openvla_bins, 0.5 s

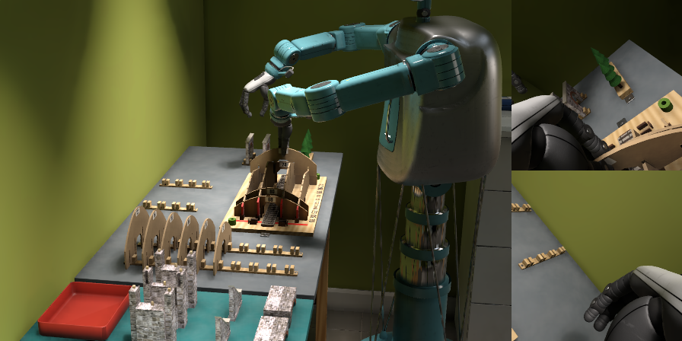R 0 -191 2578, 0 95 31, -100 1 -3, 26, tips 15 27 124, 24 67 126, 7 67 126. L 87 -61 2424, -1 95 32, 1 32 -95, 0, tips 14 -38 125, 24 -51 126, 6 -54 125. Base. Camera 817, 0 -95 -31

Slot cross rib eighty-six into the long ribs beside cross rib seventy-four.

128 128 128 128 128 128 69 128 128 128 128 128 128 128 128 128 128 141 132 128 128 128 1 128 128 128 128 128 128 128 128 128 128 128 128
